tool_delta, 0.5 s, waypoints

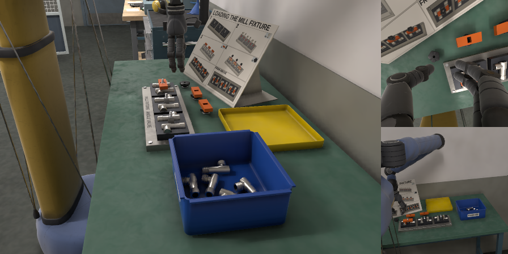R -40 350 1146, 5 100 -3, -15 -2 -99, 47, tips 0 -35 177, 15 34 178, -15 34 179. Base. Camera 456, 0 47 88, 100 0 0

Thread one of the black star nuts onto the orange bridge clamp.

R510473537504495420501t500499500i500500500m500500500 B500500499
